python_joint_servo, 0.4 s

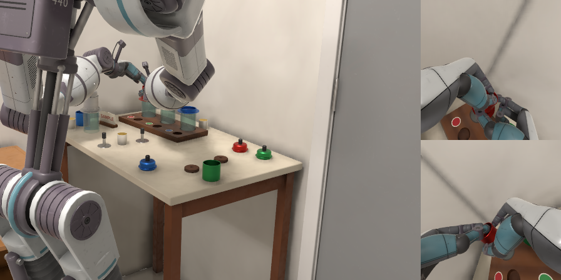R joints 66 -17 -74 34 -32 -20 163, 856 434 115, 32 87 -37, 94 -35 0, 30, tips 21 21 153, 22 88 154, 9 56 79. L joints 33 21 11 82 36 -46 46, 851 445 152, 58 -58 -57, -71 -71 0, 0, tips 23 -44 153, 24 -70 154, 9 -55 82. Torso joints 542. Base. Camera -803 -813 581, 82 48 -30, 51 -86 4
right.servo_j([1.152, -0.298, -1.288, 0.591, -0.561, -0.352, 2.842])
right.gripper.move(0.030)
right.move_thumb(0.021, 0.021, 0.153)
right.move_index(0.022, 0.088, 0.154)
right.move_middle(0.009, 0.056, 0.079)
left.servo_j([0.579, 0.364, 0.193, 1.433, 0.624, -0.803, 0.795])
left.gripper.move(0.000)
left.move_thumb(0.023, -0.044, 0.153)
left.move_index(0.024, -0.070, 0.154)
left.move_middle(0.009, -0.055, 0.082)
torso.move(0.542)
base.move(0.000, 0.000, 0.000)

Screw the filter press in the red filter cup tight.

right.servo_j([1.154, -0.300, -1.288, 0.583, -0.565, -0.346, 2.845])
right.gripper.move(0.016)
right.move_thumb(0.021, 0.036, 0.151)
right.move_index(0.024, 0.075, 0.152)
left.servo_j([0.667, 0.492, 0.111, 1.238, 1.098, -0.880, 0.379])
left.move_thumb(0.026, -0.081, 0.136)
left.move_index(0.031, -0.038, 0.138)
left.move_middle(0.009, -0.056, 0.079)
